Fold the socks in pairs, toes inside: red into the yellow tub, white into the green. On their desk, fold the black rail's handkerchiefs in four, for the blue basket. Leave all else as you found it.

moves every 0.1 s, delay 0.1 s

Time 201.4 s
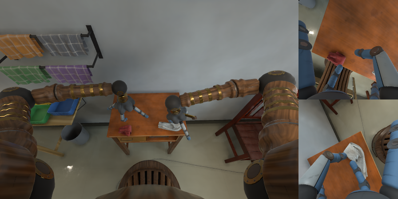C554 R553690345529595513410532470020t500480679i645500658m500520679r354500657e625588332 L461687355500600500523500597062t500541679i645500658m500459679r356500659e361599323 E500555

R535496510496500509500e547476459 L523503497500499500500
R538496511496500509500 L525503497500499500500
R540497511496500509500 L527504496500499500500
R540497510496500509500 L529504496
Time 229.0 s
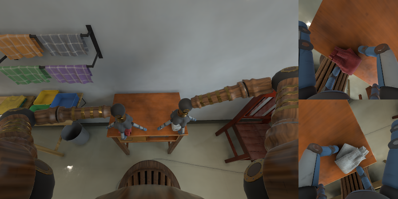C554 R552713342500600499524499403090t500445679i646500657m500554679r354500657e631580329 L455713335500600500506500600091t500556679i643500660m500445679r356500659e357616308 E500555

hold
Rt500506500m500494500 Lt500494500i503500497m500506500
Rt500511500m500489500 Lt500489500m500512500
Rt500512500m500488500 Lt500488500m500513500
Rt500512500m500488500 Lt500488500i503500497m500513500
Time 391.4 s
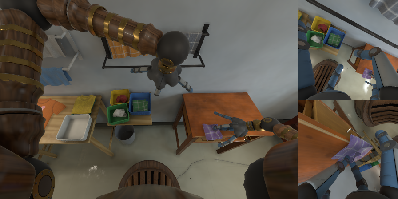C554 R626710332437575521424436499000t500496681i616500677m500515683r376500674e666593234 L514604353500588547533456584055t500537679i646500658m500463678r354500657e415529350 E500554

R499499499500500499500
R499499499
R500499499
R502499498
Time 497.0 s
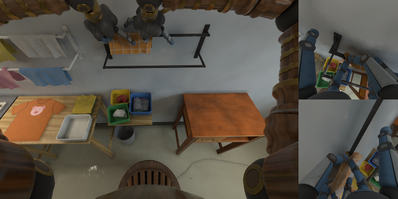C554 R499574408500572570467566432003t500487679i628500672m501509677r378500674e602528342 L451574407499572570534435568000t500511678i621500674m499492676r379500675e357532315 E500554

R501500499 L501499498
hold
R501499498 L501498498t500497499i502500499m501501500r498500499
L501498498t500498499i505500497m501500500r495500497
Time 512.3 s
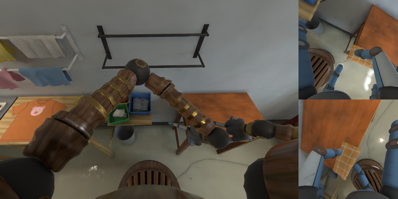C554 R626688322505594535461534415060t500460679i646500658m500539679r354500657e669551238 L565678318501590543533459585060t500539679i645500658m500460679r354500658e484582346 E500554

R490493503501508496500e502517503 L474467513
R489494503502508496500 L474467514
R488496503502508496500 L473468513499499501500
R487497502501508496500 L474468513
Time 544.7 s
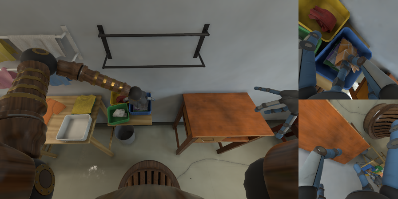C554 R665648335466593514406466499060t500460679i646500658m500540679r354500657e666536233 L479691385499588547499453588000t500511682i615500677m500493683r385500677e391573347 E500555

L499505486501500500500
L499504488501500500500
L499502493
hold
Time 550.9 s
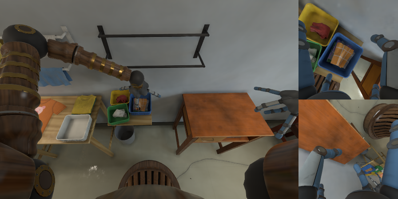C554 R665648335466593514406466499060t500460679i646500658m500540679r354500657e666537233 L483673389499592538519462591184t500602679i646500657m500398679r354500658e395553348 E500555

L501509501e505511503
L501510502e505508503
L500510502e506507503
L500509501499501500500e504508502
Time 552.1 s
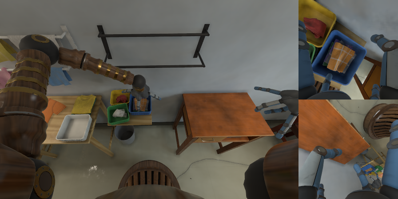C554 R664648335466593514406466499060t500460679i646500658m500540679r354500657e666536233 L484685391499593536520465591184t500602679i646500657m500398679r354500658e398562350 E500554

hold
L499500499
L499502500
L500503500
L500504500
L499504500
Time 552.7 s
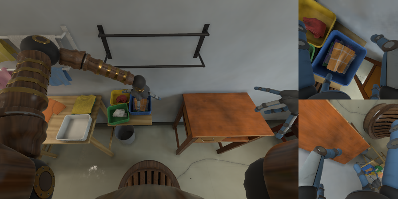C554 R665648335466593514406466499060t500460679i646500658m500540679r354500657e666536233 L484686392499593536520465591184t500602679i646500657m500398679r354500658e398563350 E500555

L499504500
L499505500
L499505501
L499504501500500499500
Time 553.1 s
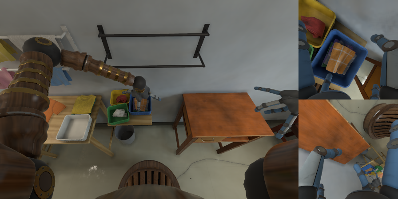C554 R664648335466593514406466499060t500460679i646500658m500540679r354500657e666536233 L484688392499593536520465592184t500602679i646500657m500398679r354500658e399565351 E500554

L499504500
L499505500
L500505500
L500505500
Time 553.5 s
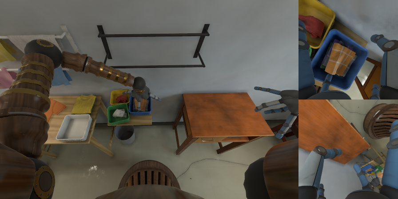C554 R665648335466593514406466499060t500460679i646500658m500540679r354500657e666536233 L484690393500593536519465592184t500602679i646500657m500398679r354500658e399567351 E500554

L499505500
L499505500
L498505501e506502502
L498504501e506501502
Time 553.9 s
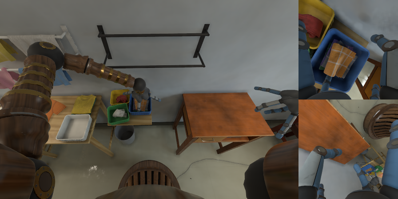C554 R664648335466593514406466499060t500460679i646500658m500540679r354500657e666536233 L484693393500593536519465592184t500602679i646500657m500398679r354500658e399569351 E500554

L498503502e503502501
L497502501e500502500
L495501501e501503500
L494499501
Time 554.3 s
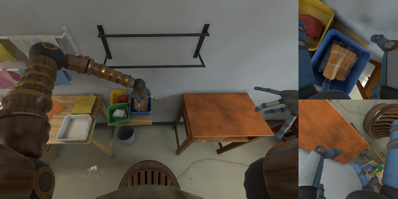C554 R664648335466593514406466499060t500460679i646500658m500540679r354500657e666537233 L484695394500593536519465592184t500602679i646500657m500398679r354500658e400569351 E500555

L494499501
L493499500
L493498499
L494498499
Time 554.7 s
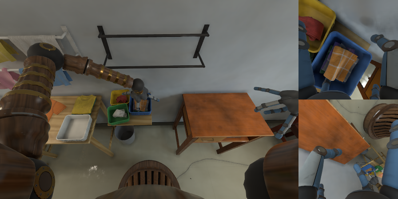C554 R664649335466593514406466499060t500460679i646500658m500540679r354500657e666537233 L481695395500593536519465592184t500602679i646500657m500398679r354500658e398569350 E500554

L495499499
L495499499
L495498499
L496498499
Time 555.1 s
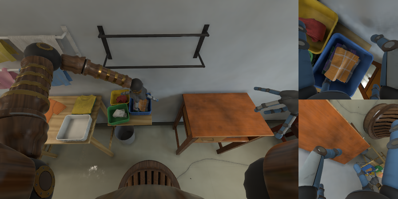C554 R665649335466593514406466499060t500460679i646500658m500540679r354500657e666537233 L479695395500593536519465592184t500602679i646500657m500398679r354500658e396569350 E500555

hold
hold
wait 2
L497499499
L496499499
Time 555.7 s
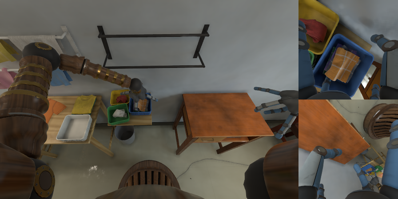C554 R665649335466593514406466499060t500460679i646500658m500540679r354500657e666537233 L479695395500593536519465592184t500602679i646500657m500398679r354500658e396568349 E500554

L495498499
L495498499
L495498499
L495498499500501501500
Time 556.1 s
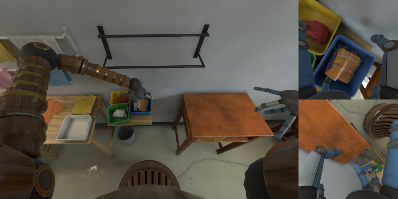C554 R665649335466593514406466499060t500460679i646500658m500540679r354500657e666537233 L477694395500593536519465592184t500602679i646500657m500398679r354500658e394568349 E500554

L495498499
L495498499
L494498499
L494498498
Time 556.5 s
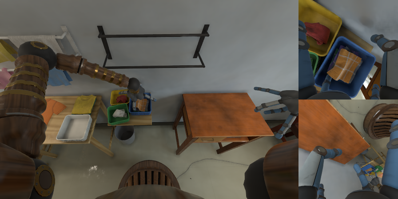C554 R665649335466593514406466499060t500460679i646500658m500540679r354500657e666537233 L475694395499593536521465591184t500602679i646500657m500398679r354500658e393567348 E500554

L495498498
L496498498
hold
hold
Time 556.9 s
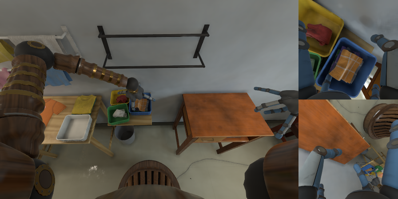C554 R665649335466593514406466499060t500460679i646500658m500540679r354500657e666537233 L473693395499593536521465591184t500602679i646500657m500398679r354500658e392566348 E500554

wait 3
L498499499
L497500498
L497500498500499499500
L497500498
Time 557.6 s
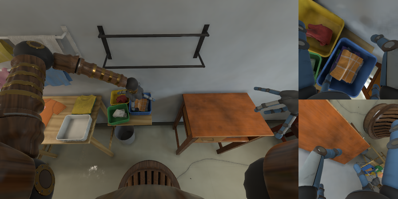C554 R665649335466593514406466499060t500460679i646500658m500540679r354500657e666537233 L473693394499593536521465591184t500602679i646500657m500398679r354500658e391566347 E500554

L497500498
L497500497
L497500497
L497500497
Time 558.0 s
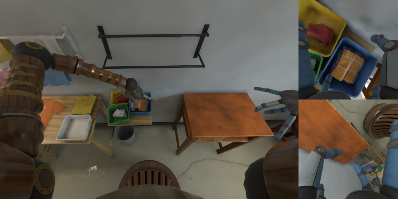C554 R665649335466593514406466499060t500460679i646500658m500540679r354500657e666537233 L472693394500593536519465592184t500602679i646500657m500398679r354500658e390566347 E500554

L497500497
L497500497
L498500497
hold
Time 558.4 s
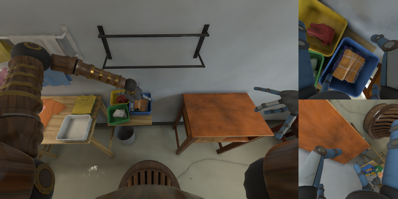C554 R665649335466593514406466499060t500460679i646500658m500540679r354500657e666537233 L471694393500593536519465592184t500602679i646500657m500398679r354500658e389566346 E500554

hold
hold
L500499499
L502499499
L503500499
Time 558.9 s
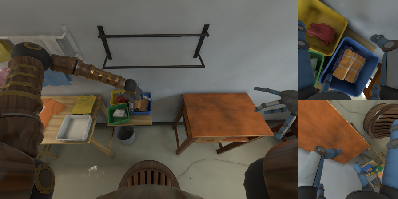C554 R665649335466593514406466499060t500460679i646500658m500540679r354500657e666537233 L471694393500593536519465592184t500602679i646500657m500398679r354500658e389567346 E500554

L504500499
L504500499
L504500499
L505500499e508498504
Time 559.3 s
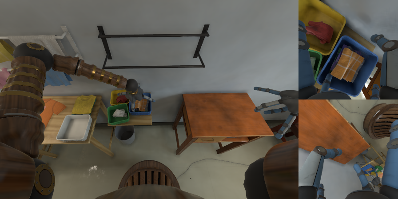C554 R665649335466593514406466499060t500460679i646500658m500540679r354500657e666537233 L473694393500593536519465592184t500602679i646500657m500398679r354500658e391567347 E500554

L505499499e509499504
L505499499
L504500500
L504502499
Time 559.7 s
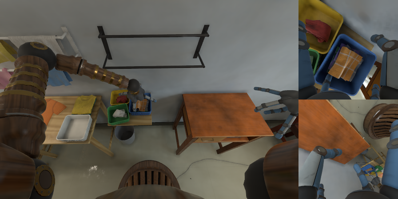C554 R665649335466593514406466499060t500460679i646500658m500540679r354500657e666537233 L476694393500593536519465592184t500602679i646500657m500398679r354500658e393567348 E500554

L505500500
L505500500
L504501501
L504502501
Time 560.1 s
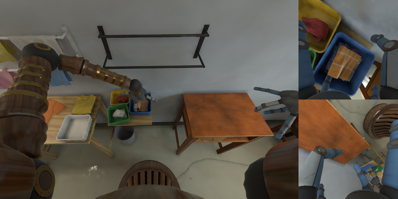C554 R665649335466593514406466499060t500460679i646500658m500540679r354500657e666537233 L478695393500593536519465592184t500602679i646500657m500398679r354500658e395568349 E500554

L504502501
L504501501
L504500501
L504500501
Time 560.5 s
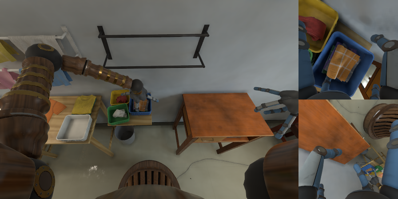C554 R665649335466593514406466499060t500460679i646500658m500540679r354500657e666537233 L480696394500593536519465592184t500602679i646500657m500398679r354500658e397570350 E500554

L505500500
L505500499
L504500499
L504499499500500500500
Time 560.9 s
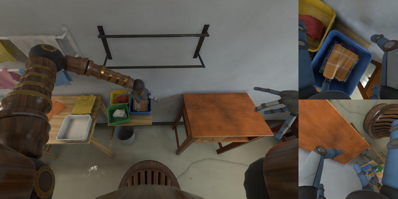C554 R665649335466593514406466499060t500460679i646500658m500540679r354500657e666537233 L483696394500593536520465592184t500602679i646500657m500398679r354500658e399571350 E500554

L504499499
L504499499
L503499499
hold
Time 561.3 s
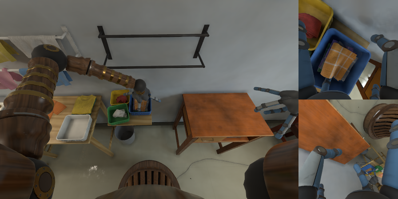C554 R664649335466593514406466499060t500460679i646500658m500540679r354500657e666537233 L485696394500593536520465592184t500602679i646500657m500398679r354500658e401571351 E500554

hold
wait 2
L497499500
L496499500
L495499500
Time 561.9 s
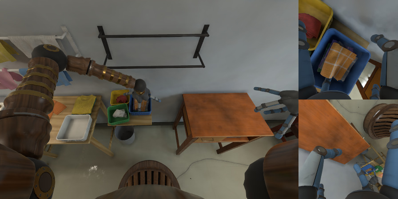C554 R664649335466593514406466499060t500460679i646500658m500540679r354500657e666537233 L484696394500593536520465592184t500602679i646500657m500398679r354500658e401571351 E500554

L495498500
L495498501
L495498500
L494499500
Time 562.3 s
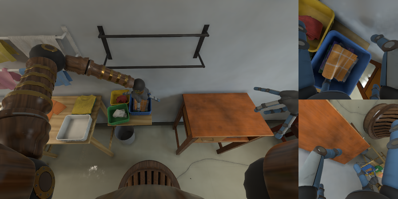C554 R664649335466593514406466499060t500460679i646500658m500540679r354500657e666537233 L483696395500593536520465592184t500602679i646500657m500398679r354500658e399571351 E500554

L494498500500501500500
L494498500
L494498500e502495501
L494498500e502495501
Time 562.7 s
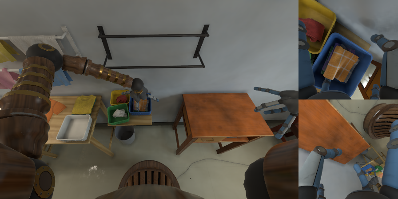C554 R665649335466593514406466499060t500460679i646500658m500540679r354500657e666537233 L481695395500594535520465592184t500602679i646500657m500398679r354500658e397570350 E500554

L494497499e500498500
L494498499e497499499
L494498499e498502499
L493498499e498501499
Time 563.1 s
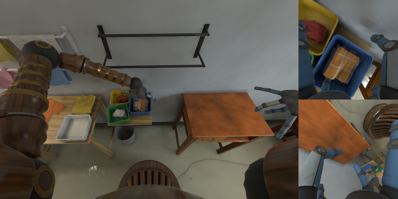C554 R664648335466593514406466499060t500460679i646500658m500540679r354500657e666536233 L478694396500593536520465592184t500602679i646500657m500398679r354500658e396567350 E500555

L493498499
L493499498
L494498498
L494499499
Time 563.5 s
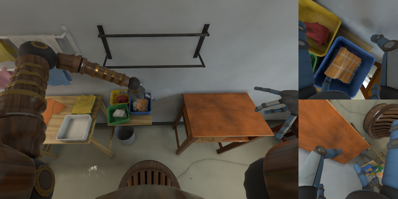C554 R665648335466593514406466499060t500460679i646500658m500540679r354500657e666537233 L476693395500593536520465592184t500602679i646500657m500398679r354500658e394567349 E500554

L494499499
L494499499
L494499498
L494499498
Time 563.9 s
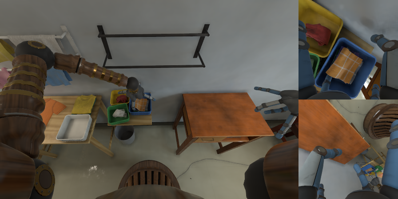C554 R665648335466593514406466499060t500460679i646500658m500540679r354500657e666537233 L474693395500593535520465592184t500602679i646500657m500398679r354500658e392566348 E500554

L494499497
L495499497
L496499497
L496499496
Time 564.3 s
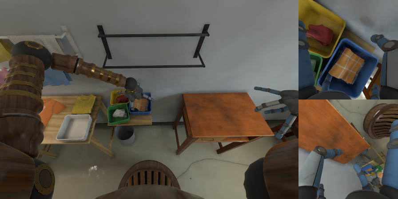C554 R665648335466593514406466499060t500460679i646500658m500540679r354500657e666537233 L472693395500593535520465592184t500602679i646500657m500398679r354500658e390566347 E500554

L496499496
L497499496
L498499496
hold
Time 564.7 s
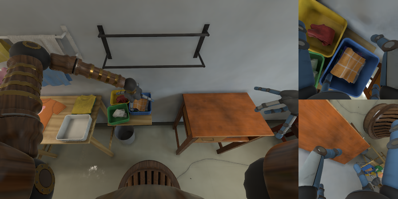C554 R665648335466593514406466499060t500460679i646500658m500540679r354500657e666537233 L471693393500593536520465592184t500602679i646500657m500398679r354500658e389566346 E500554

hold
L499493498500499500500
L499486497
L498483495501500500500e501488500
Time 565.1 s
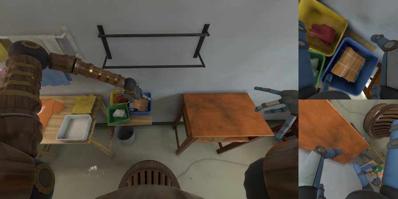C554 R665648335466593514406466499060t500460679i646500658m500540679r354500657e666537233 L471691393500593536520465592184t500602679i646500657m500398679r354500658e389565346 E500555

L498483494e498485499
L497482493501500500500
L496481493502499500500
L496482491
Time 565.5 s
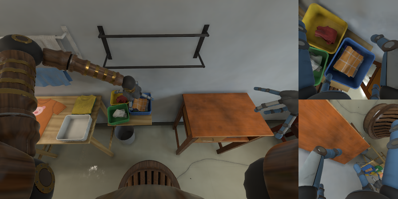C554 R665649335466593514406466499060t500460679i646500658m500540679r354500657e666537233 L470684390499593537520464591184t500602679i646500657m500398679r354500658e387559345 E500554

L495481490501500500500
L493480489501500500500
L493480488e493484494
L491481488501499500500e494483494
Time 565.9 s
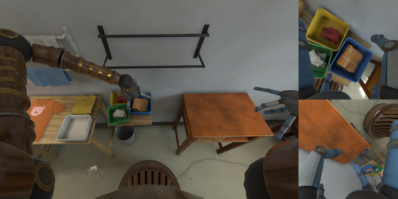C554 R665649335466593514406466499060t500460679i646500658m500540679r354500657e666537233 L468676386499592539519462590184t500602679i646500657m500398679r354500658e383554343 E500554

L491482487501499500500
L490483486501499500500
L489485486
L489485486501500499500
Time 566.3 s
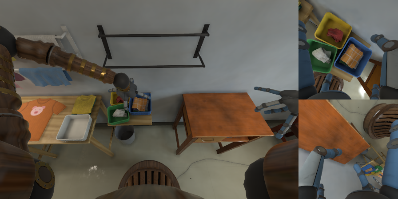C554 R665648335466593514406466499060t500460679i646500658m500540679r354500657e666537233 L464668381499591540518460590184t500602679i646500657m500398679r354500658e379547339 E500554

L488487486
L488488485500499500500
L487489485e492487491
L487490485e493487491
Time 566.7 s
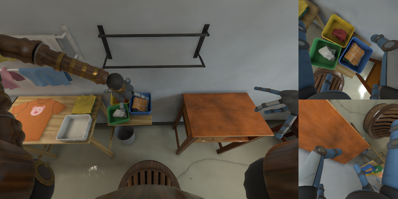C554 R665648335466593514406466499060t500460679i646500658m500540679r354500657e667537233 L459662375499591541517459590184t500602679i646500657m500398679r354500658e373542334 E500554

L487491486
L487492487
L487493486
L487494487500499499500
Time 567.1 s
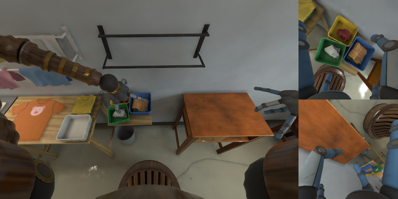C554 R665649335466593514406466499060t500460679i646500658m500540679r354500657e667537234 L454658369499591541517460590184t500602679i646500657m500398679r354500658e368537329 E500554

L488495489
L493497493
hold
hold
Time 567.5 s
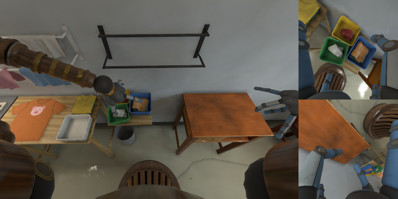C554 R665648335466593514406466499060t500460679i646500658m500540679r354500657e667537234 L450657366500591541516459590184t500602679i646500657m500398679r354500658e364535325 E500555

L499500499
hold
hold
hold
L498499498
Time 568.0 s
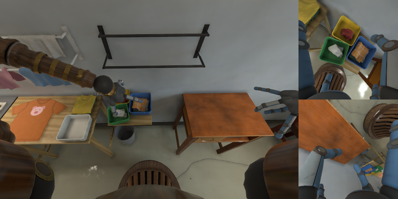C554 R665648335466593514406466499060t500460679i646500658m500540679r354500657e667537234 L450657366500591541516460590184t500602679i646500657m500398679r354500658e364535325 E500554

hold
L499500499
hold
hold
